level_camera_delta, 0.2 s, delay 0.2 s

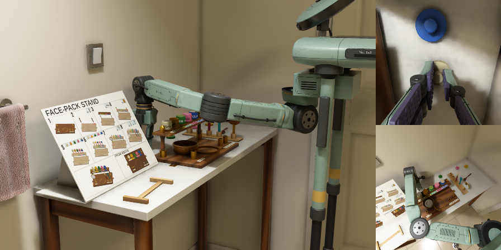R -171 497 1838, 0 100 0, -88 0 47, 13. Base. Camera 1324, 0 22 98, 100 0 0

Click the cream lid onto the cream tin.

R501434499500500500495 B500500500
